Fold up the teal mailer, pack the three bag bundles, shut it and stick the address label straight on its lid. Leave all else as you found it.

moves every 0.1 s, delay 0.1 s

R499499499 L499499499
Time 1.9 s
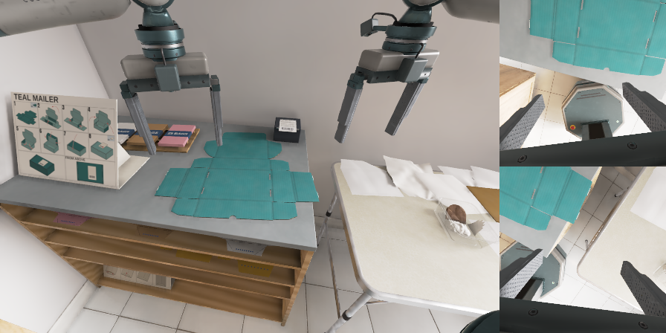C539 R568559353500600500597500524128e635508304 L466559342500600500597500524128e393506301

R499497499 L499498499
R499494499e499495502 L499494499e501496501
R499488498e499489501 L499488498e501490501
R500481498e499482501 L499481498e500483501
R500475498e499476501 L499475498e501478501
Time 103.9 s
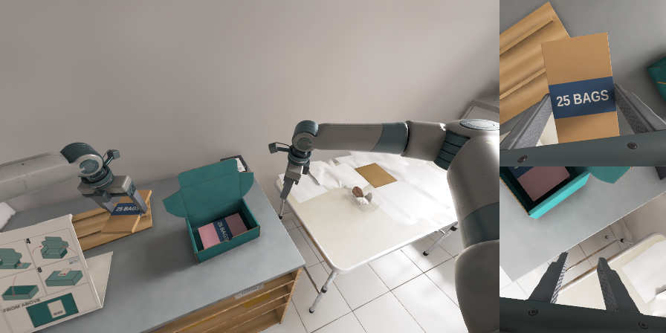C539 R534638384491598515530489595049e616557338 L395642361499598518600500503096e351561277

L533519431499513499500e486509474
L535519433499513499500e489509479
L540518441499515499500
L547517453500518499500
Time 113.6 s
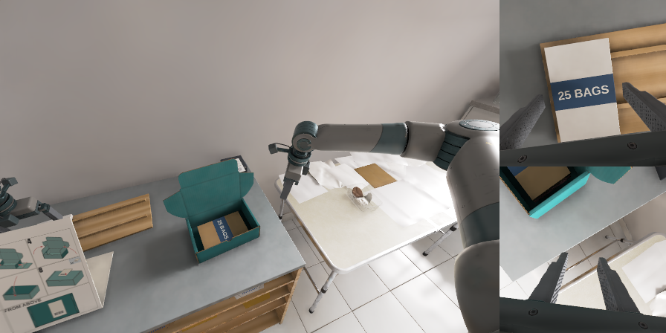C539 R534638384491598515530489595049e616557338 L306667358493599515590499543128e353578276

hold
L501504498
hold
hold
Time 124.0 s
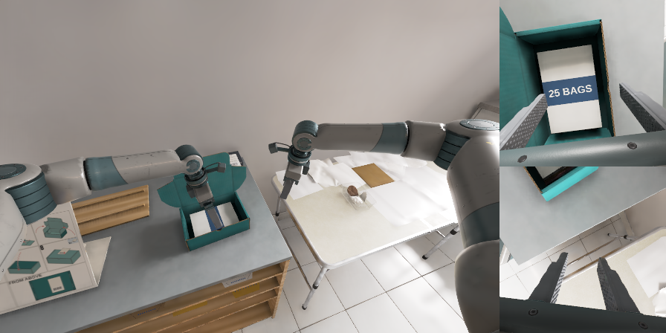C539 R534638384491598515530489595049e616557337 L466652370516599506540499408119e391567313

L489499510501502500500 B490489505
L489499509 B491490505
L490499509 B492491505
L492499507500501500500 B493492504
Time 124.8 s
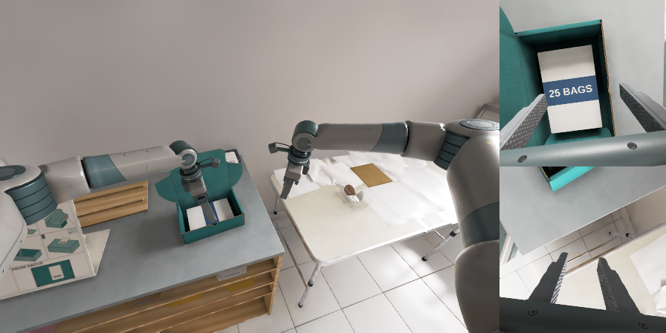C539 R534638384491598515530489595049e616557338 L461652376516598506537500407119e391568313

L497499501 B499498501
hold
hold
hold
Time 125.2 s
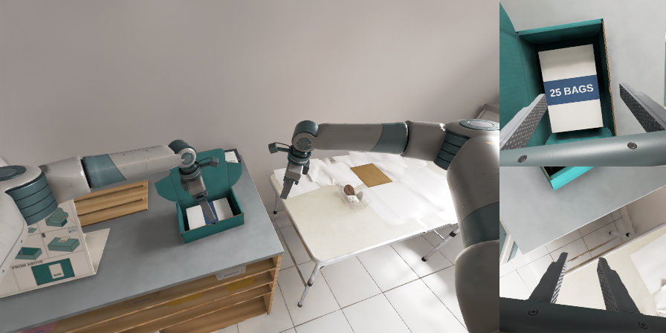C539 R534638384491598515530489595049e616557338 L460652377516598506537500407119e391568313

hold
R498498498500499500500 L497496498500500500482
R492493498499493503500 L485482496
R485488498498486507500 L472465493501500500482
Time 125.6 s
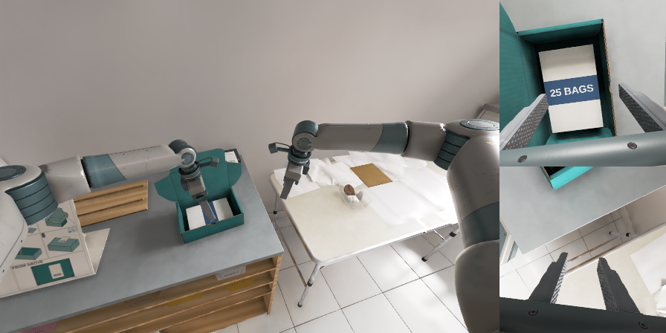C539 R534638384491598515530489595049e616557337 L460652377516599506537500407102e391568313

R479483498497480510500 L460451491
R476481497497478511500 L455445489501500500482
R475481497497477512500 L453443488e466468479
R475482498497477512500e497504502 L453443490500500500484e469468478
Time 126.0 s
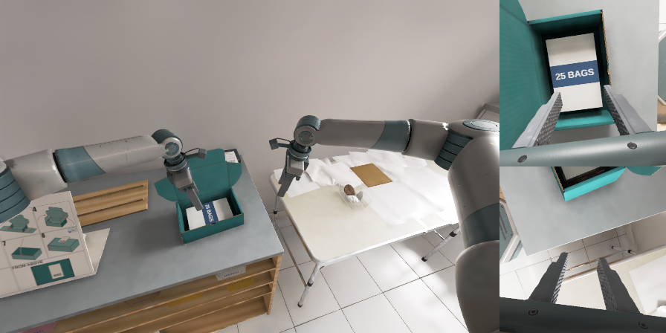C539 R529634384480598509514493599049e616557337 L450640375516598507537501407066e382561308

R476482500497476512500e491503506 L451445493500501500500e471470477
R475483504497477511500 L447451498
R471484513497479510500 L442464509501501501500
R466486524498482509500 L439478520
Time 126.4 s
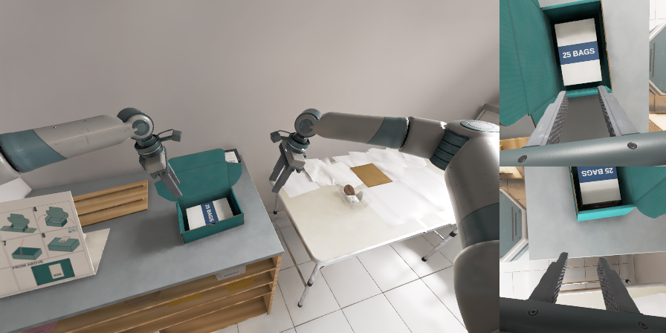C539 R521629384467595499489497599049e615557338 L435623373516598508537501407050e372551300

R461490539498486508500 L443493532
R459494551499489506500 L452505538
R459496559499491505500e426508530 L468508530
R460498561500492504500e418505528
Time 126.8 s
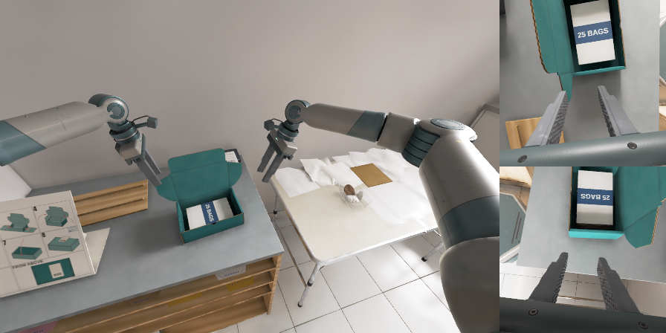C539 R510625394460591490472499596049e602560345 L418618382516598508536502407050e370551299

R465502556500494503500 Le506501505
R471506549501496502500
R478508540501497501500 L499498499
R486507526
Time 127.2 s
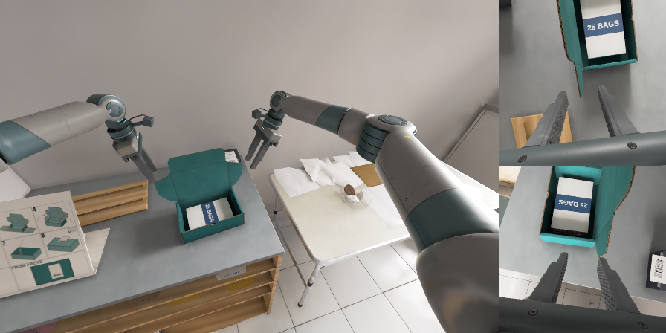C539 R499625412457589485464499593049e578561352 L413620386515598508536502407050e372552300

R493504514501500500500
hold
hold
hold
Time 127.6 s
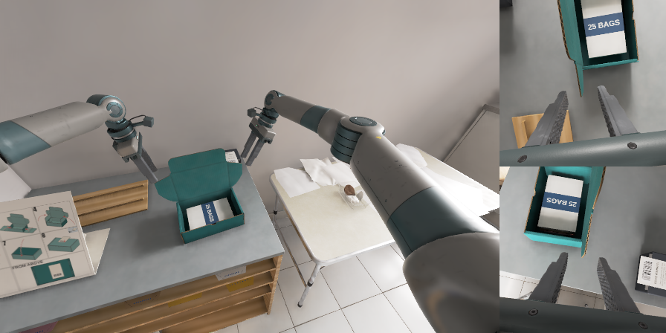C539 R496628419457589484463498593049e566563354 L413620386515598508536502407050e373552300

hold
R494514496499501500491 L503516502499500499490
R488529493498501499481 L506533505498501499480
R482541490 L508545506
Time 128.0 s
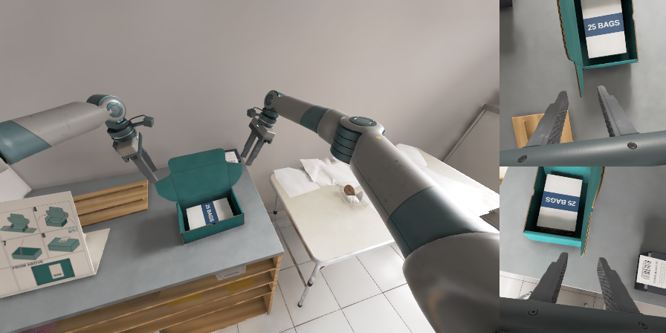C539 R495628420457589485464498593043e566563354 L413621386515598508536502407040e372552300

R482542491 L508546505e515525511
R486530492 L506533502
hold
L502506498
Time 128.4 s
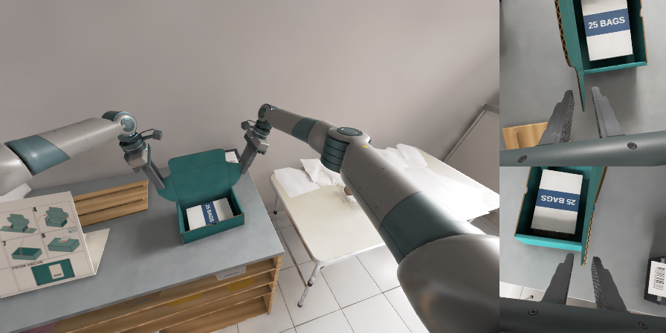C539 R490641417458589483464500593030e560570353 L416635388516598506536500407030e376560303

hold
hold
R500499499500500500470 L501499499500500500470
hold
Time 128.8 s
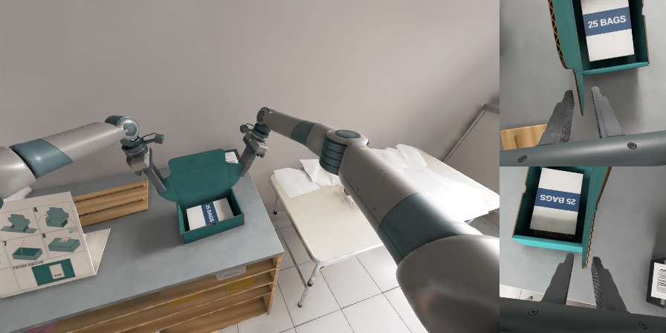C539 R489643417458589484464500593030e560571354 L416637388516598506536500407030e376561303

hold
hold
R501499497500502500500 L501499498500499500500
R502499495501508500500 L502499496500492500500
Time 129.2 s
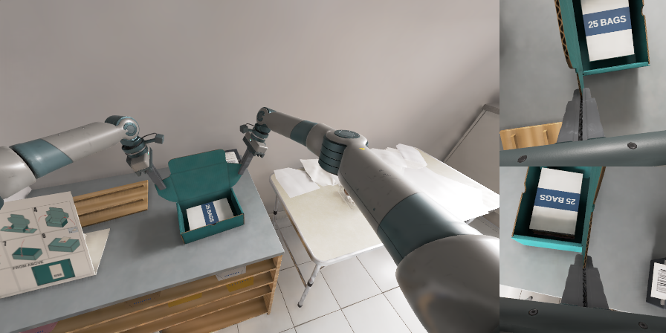C539 R489643417458589484464500593002e560571354 L416637388516598506536500407002e376561303

R503499492501516500500 L503499494501485500500
R504499488501521500500 L505499492501479500500
R504499487501524501500e543496497 L506499491501476500500
R503499486501525501500e540494495 L506499491501475500500e493497496
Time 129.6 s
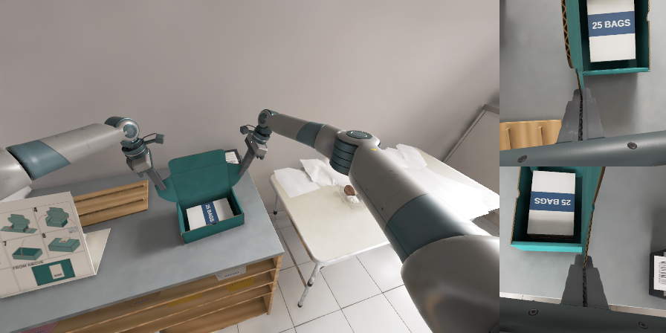C539 R490643416456589490476499597002e569572353 L416637387515598509547501412002e374560302

R502499486501525501500 L507499491501475500500e495495496
R501499485501525501500 L507499491501475500500
R500499485501525501500 L508499491502474500500
R499499485502525502500 L508499491502474500500
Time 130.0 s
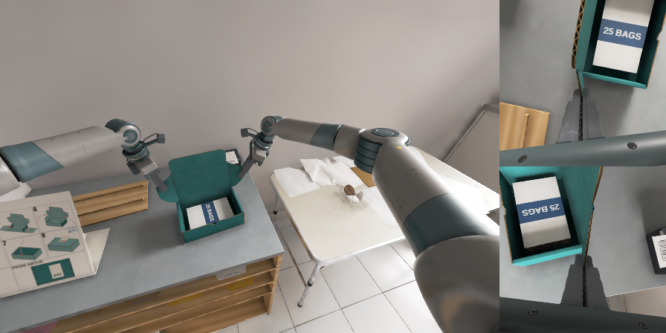C539 R490642412454589504503497600002e583569351 L418636385512598514569502427002e371558299

R498500485502525502500 L508499491503474500500
R498500485502525503500e513490497 L509500491503475499500
R497500485503525503500e509491498 L509500491504475499500
R497500485503525503500 L510500492504474499500
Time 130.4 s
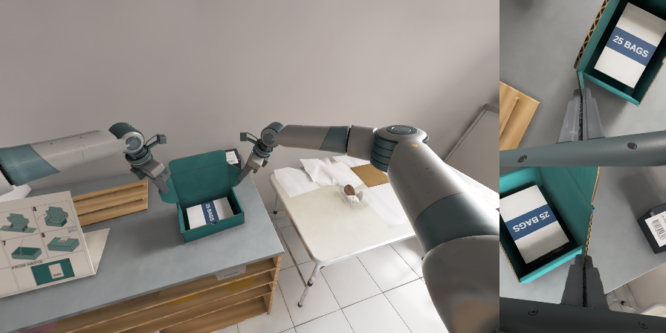C539 R490642408455587519531496595002e590566349 L421636382507598520586504449002e369557298

R496501485503525504500 L510501492505474499500
R496502486503525504500e499503500 L510501492505474499500e503500503
R495502486503525504500e496511500 L510502492506475499500e503500505
R494503486504525505500e492515501 L511502493506475499500
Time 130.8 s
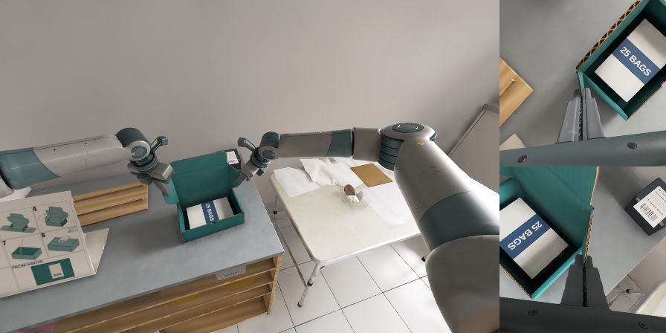C539 R489643404459585533555494583002e593564349 L424637380501596526597506475002e369557298

R494503487504525505500e492522500 L511502493507475498500
R493503488505525506500e487524501 L511503494507475498500
R493503489505525507500 L511503494508475498500
R492503489505525507500 L511503495508475497500
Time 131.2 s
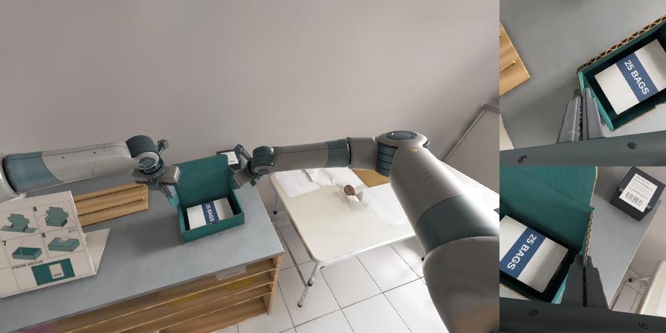C539 R487644400465581548576495565002e591570349 L427638379494594532600506502002e371557299

R492503489505525508500 L511503495509475497500
R492503490505525508500 L511503496509475497500
R492504490506523509500 L511504495511477497500
R495507490510517509500e484530496 L509507492514483499500
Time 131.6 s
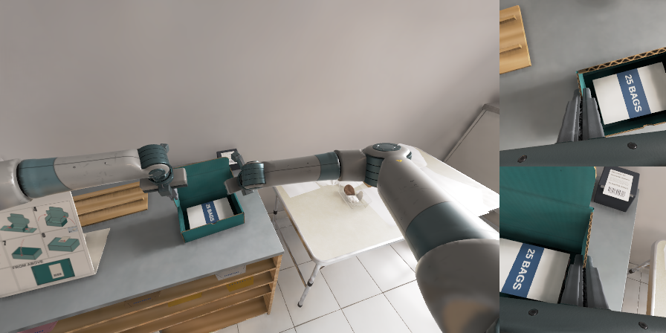C539 R484646397473575560591499542002e586579349 L430639378486591539596502529002e373560301

R499510490515510509500 L508510489517490502500
R502512490518504508500 L506513486519496505500
R504513490520502508500 L506514485520499507500e503524499
R504513491520501507500 L506515486520500507500e505525500
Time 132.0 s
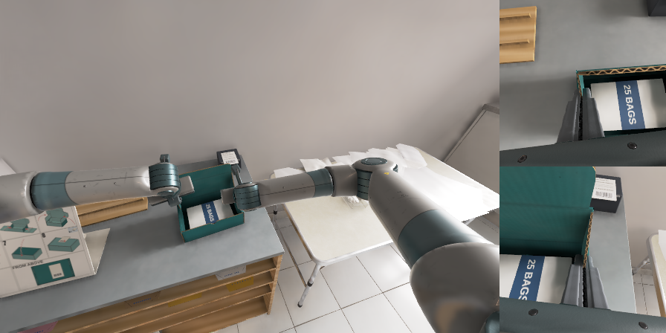C539 R483649395476564573596504529002e583589346 L433642375479583551590497543002e374566302

R503512493518501507500 L505514488518500506500
R502509495513501504500 L504511491513500504500
hold
R500501498 L501502496
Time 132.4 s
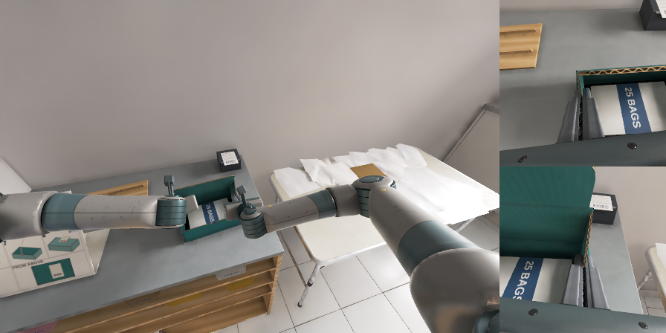C539 R484653393472546584595505529002e585600342 L434646372473570566591495542002e376573302

hold
hold
hold
L500500498500501501524
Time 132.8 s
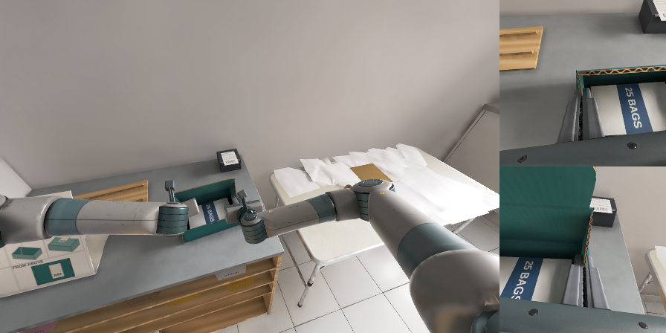C539 R484653392471544585595505529002e585602341 L434647371472568568591495542002e376575302

L500502495499503502500
L505511480
L508519464499504501500e499515495
R500499499501500500500 L501519459496508503500
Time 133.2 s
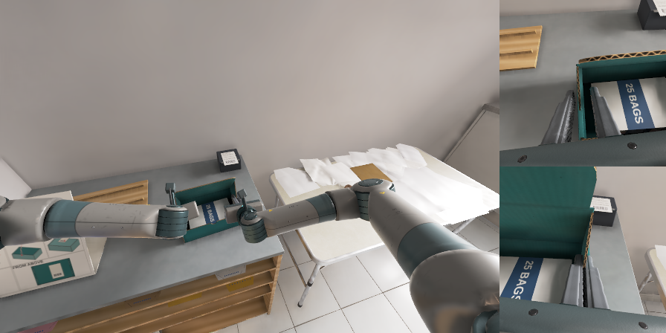C539 R484653392472545585595505529002e585601341 L435649369473568568592497540026e376575301

L489512465493514505504
L477502474490519506500
L472496480488522506500
L473487487487523507500e464456472
